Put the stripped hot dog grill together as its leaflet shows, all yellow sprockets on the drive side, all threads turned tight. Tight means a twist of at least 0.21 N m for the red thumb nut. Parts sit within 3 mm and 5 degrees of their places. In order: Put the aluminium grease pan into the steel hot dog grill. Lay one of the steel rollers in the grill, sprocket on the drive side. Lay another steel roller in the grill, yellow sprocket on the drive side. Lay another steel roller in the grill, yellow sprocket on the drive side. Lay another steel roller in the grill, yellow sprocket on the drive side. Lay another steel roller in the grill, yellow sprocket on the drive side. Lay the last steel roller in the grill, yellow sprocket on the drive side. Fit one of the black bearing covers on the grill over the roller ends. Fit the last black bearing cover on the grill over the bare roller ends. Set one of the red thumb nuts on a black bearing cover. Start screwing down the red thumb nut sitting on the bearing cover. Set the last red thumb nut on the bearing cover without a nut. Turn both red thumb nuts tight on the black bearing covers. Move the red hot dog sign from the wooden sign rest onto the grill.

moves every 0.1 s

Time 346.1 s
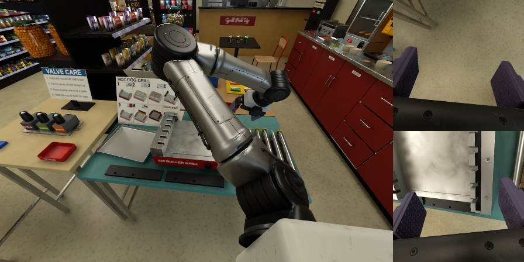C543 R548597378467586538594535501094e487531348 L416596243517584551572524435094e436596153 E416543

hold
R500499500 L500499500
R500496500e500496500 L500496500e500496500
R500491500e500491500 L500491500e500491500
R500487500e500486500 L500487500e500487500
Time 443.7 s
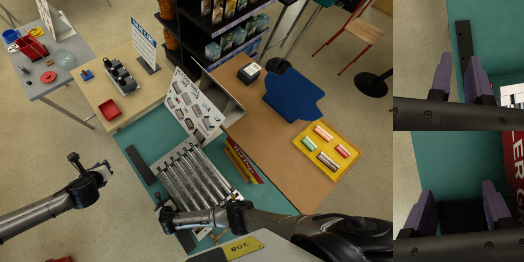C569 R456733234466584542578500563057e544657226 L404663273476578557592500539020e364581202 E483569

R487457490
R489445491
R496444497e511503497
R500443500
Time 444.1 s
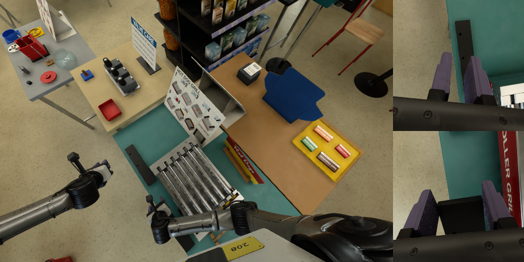C569 R453710232465584542577500564056e548658225 L404663273476578557592500539020e364581202 E483569

R501443500500500500500
R505445498500497500500
R511450497500493500500
R520465495500487499500
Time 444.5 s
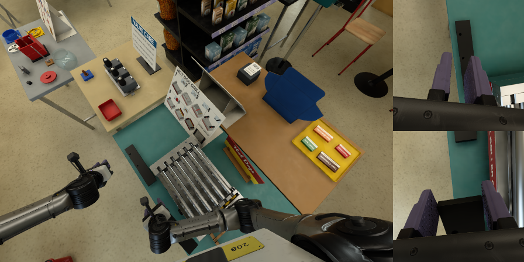C569 R456688231462584540572500569056e552659227 L404663273476578557592500539020e364581202 E483569

R525481494500483499500
R528493494500481500500
R530499494501478499500
R531500495502476498500
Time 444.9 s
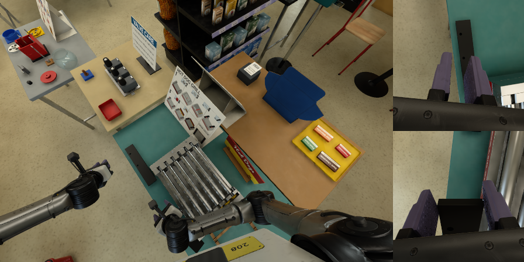C569 R467685228452583528554503584058e565660234 L404663273476578557592500539020e364581202 E483569

R532500494502475497500
R531500494502476497490e532493527
R533502495503477497490
R530501493501478499460
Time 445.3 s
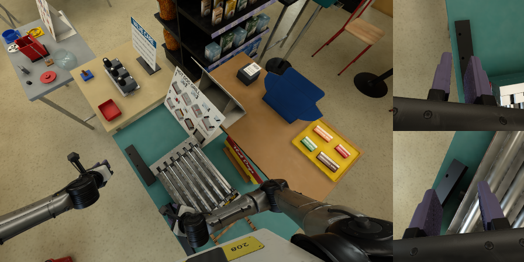C569 R478685225447584515528500596047e579657245 L404663273476578557592500539020e364581202 E483569

R517501496500486499460
R505500499500495499460
R500500498500499500462
hold
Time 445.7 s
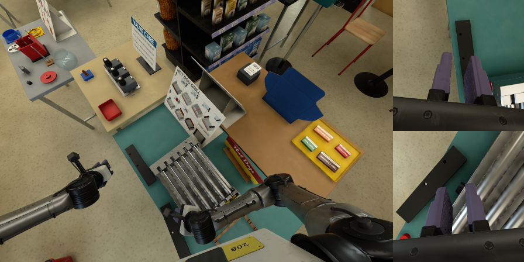C569 R483685224446584509516500599016e583655250 L404663273476578557592500539020e364581202 E483569

hold
hold
R498501487500508500540
R497502474500516500540
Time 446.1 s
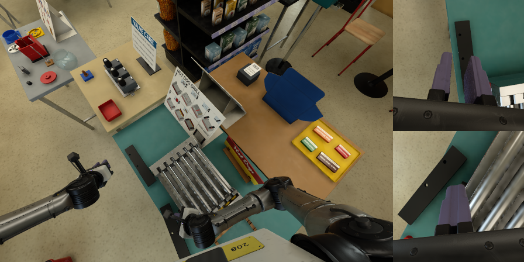C569 R483685221447584513523500597000e583656246 L404663273476578557592500539020e364581202 E483569

R496502465500519500540
R496502467500519500540
R496503469500519500540
R496503468500519500540
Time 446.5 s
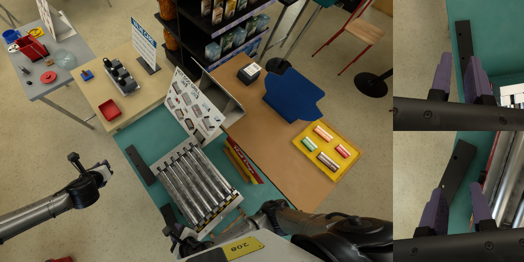C569 R481686209452584525546500589030e579660226 L404663273476578557592500539020e364581202 E483569

R496504468500519500538
R497508469500519500500
R498517472500519500500
R499528475500518500500
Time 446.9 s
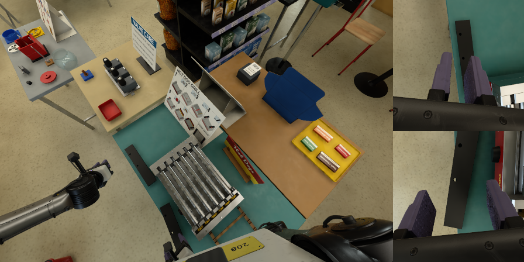C569 R480692194462584539572500570068e574659208 L404663273476579557592500539020e364581202 E483569

R499540482500517500500
R499548487500516500500
R500552490500515500500
R501550491500513500500
